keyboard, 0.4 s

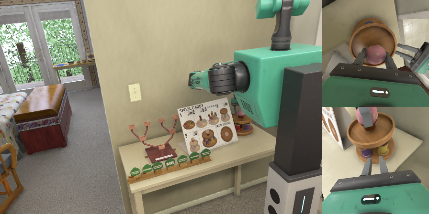R 617 776 1471, -79 56 25, 30 -1 95, 22. L 510 715 1501, 14 99 -3, 96 -14 -26, 55. Base. Camera 849, -3 38 92, 100 9 0

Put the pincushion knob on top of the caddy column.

L> f6 x10
